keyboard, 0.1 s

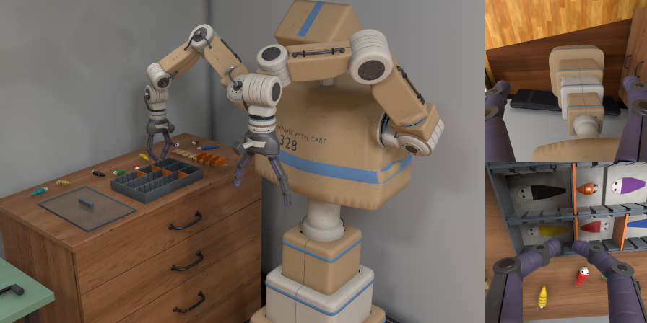R -306 783 1966, -2 100 -1, -73 -2 -69, 13, tips 0 -15 146, 0 15 146. L 40 562 1199, 0 100 0, -76 0 65, 126, tips 0 75 146, 0 -74 147. Base. Camera 856, 0 38 93, 100 0 0

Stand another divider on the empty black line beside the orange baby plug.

R> d12 r1 w11 e7
